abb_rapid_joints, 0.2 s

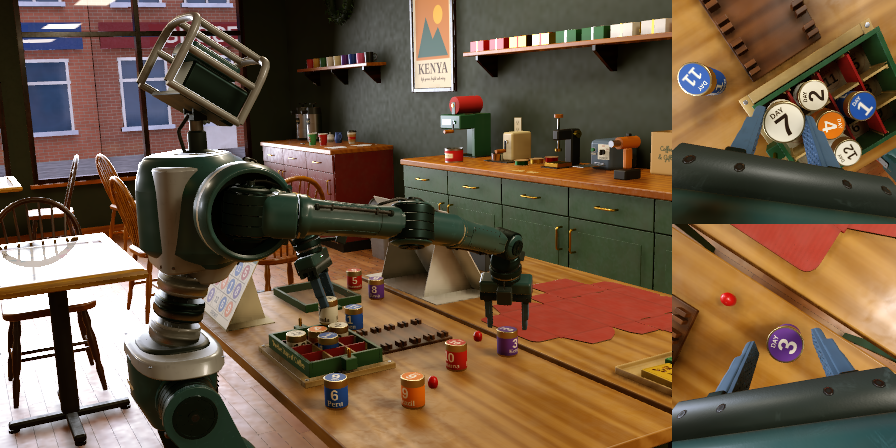R joints 82 15 -108 35 -68 57 -31, 673 -169 76, 21 23 -95, 71 -70 -1, 66. L joints 89 48 -111 133 -119 62 48, 353 114 114, 23 -21 -95, -69 -72 0, 46. Torso joints 431. Base. Camera -385 -1510 621, 42 89 -18, 90 -44 -4
T_ROB_R: MoveAbsJ [82.2,15.3,-107.6,35.0,-67.8,56.9,-30.9], vmax, fine, tool0;
T_ROB_R: g_MoveTo 65.9;
T_ROB_L: MoveAbsJ [88.9,47.6,-110.6,132.6,-119.4,62.3,48.4], vmax, fine, tool0;
T_ROB_L: g_MoveTo 45.7;
Set_torso [431.2];
Set_base [0.0,0.0,0.0];

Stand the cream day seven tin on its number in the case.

T_ROB_R: MoveAbsJ [80.4,15.1,-107.2,34.0,-67.7,55.3,-32.0], vmax, fine, tool0;
T_ROB_L: MoveAbsJ [84.9,46.7,-112.4,130.4,-124.7,60.3,49.3], vmax, fine, tool0;
T_ROB_L: g_MoveTo 41.8;
Set_torso [432.5];
Set_base [-0.2,0.0,0.0];
